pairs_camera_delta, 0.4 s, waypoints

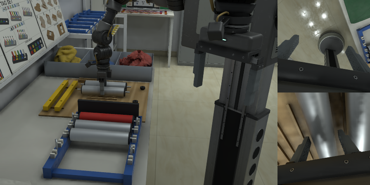R -190 -14 1681, -3 92 39, 7 -39 92, 64. L 170 -7 639, -3 92 39, -68 -31 66, 110. Base. Camera 691, 3 -92 -39

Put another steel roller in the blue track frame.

R: position x=+1 y=+4 z=+2 rotation rx=-0.1 ry=+0.0 rz=+0.1 | L: position x=+0 y=+0 z=+0 | base forward=+0 left=+0 turn_left=+0.0
